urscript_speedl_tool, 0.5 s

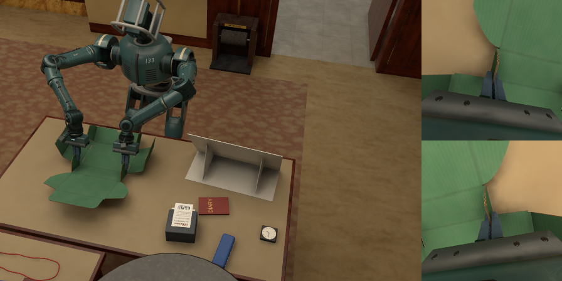R -598 1412 1246, -7 94 -32, -98 0 21, 2. L -364 1413 1194, -9 89 -45, -98 0 21, 2. Base. Camera 1470, 2 72 70, 100 -2 0

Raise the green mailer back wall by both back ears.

speedl(in_tool([-0.040, 0.000, -0.007, 0.01, 0.69, -0.01]), a=5) # right
rq_move(254) # right
speedl(in_tool([-0.040, 0.001, -0.014, 0.00, 0.68, 0.00]), a=5) # left
rq_move(255) # left
set_base([0.000, 0.000, 0.000])
